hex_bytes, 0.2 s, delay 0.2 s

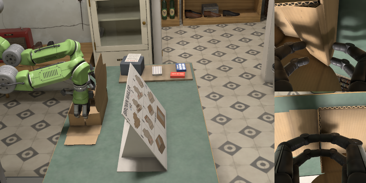R -304 893 1405, -7 99 7, 7 -7 100, 0, tips 19 -5 128, 18 5 128, -18 5 129, -18 -5 129. L -266 885 1610, 44 80 -42, 25 34 91, 50, tips 18 31 131, 18 -35 132, -18 -31 130, -18 31 130. Base. Camera 949, -3 49 87, 100 6 0

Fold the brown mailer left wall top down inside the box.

8068097D0800800800FFF80080080080080080080080080080080080080F82C83869273C83BB1D8007847F4800800800800879800800787800800800800
